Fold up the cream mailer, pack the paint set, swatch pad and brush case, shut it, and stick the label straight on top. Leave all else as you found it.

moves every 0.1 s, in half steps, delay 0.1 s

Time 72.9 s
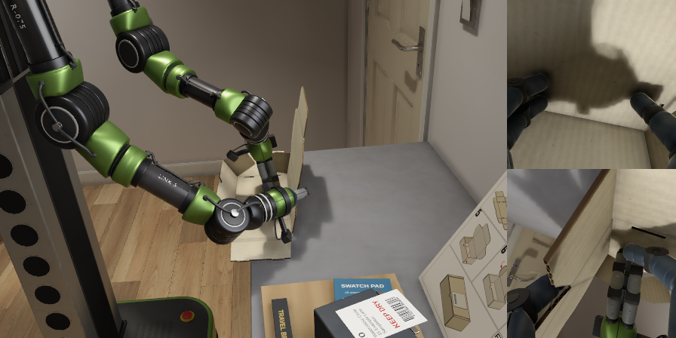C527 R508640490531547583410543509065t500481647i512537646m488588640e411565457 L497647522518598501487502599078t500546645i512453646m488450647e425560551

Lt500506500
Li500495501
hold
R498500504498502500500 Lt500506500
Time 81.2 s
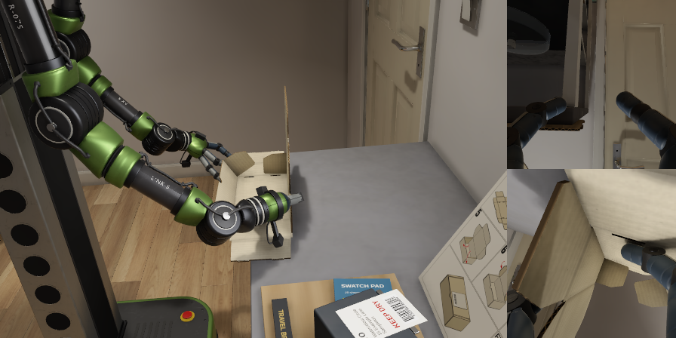C527 R505643490533548582409540513066t500479647i512536647m488587640e408565458 L466660582582557497507495600079t500532645i512403633m488469647e369559574

L538500498
L542500498
L538500498i500499499
L532500500
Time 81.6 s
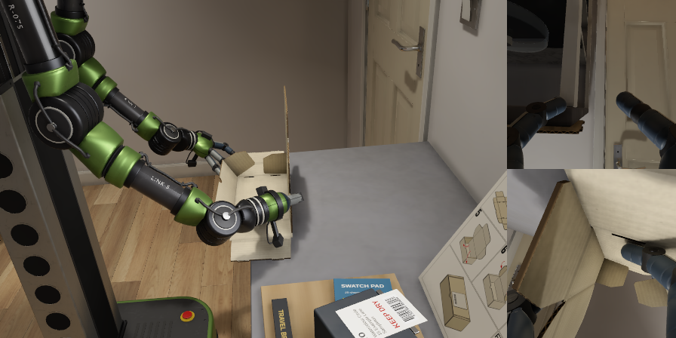C527 R505643490533548582409540513066t500479647i512536647m488587640e408565458 L472660582582557497507495600082t500532645i512397628m488469647e372560573

L522490499500502500500
L514470501502506498500
L508452498504510496500
L506440496506514494500
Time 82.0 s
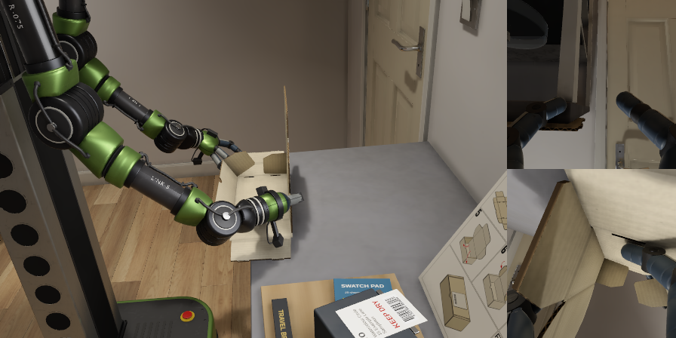C527 R505643490533548582409540513066t500479647i512536647m488587640e408565458 L476657582582557496509495600082t500532645i512396628m488469647e374561572

Ri500503499m500501500 L509434490509520490500
Ri500505498m500502499 L515430485511528487500
Ri500507498 L515432477511534481500m500499500
Ri500507498m500503498 L514434471511538479500
